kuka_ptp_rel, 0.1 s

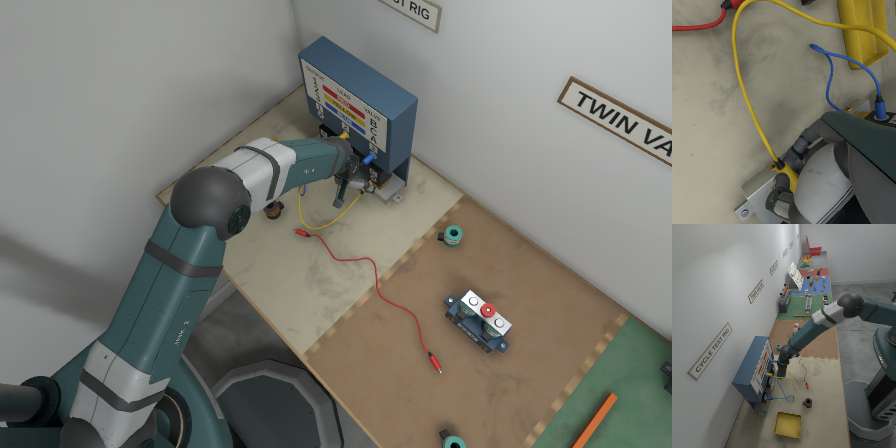R joints -15 58 78 22 -93, 703 140 907, 47 -49 -73, -2 82 -57, 2, tips 17 35 105, 18 58 106, 7 46 62. Torso joints 727. Camera 322 -241 1803, 26 37 -89, 72 -69 -8

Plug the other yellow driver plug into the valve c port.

PTP_REL {A1 -0.02, A2 0.38, A3 -0.69, A4 0.33, A5 0.02}
GRIP(0.0)
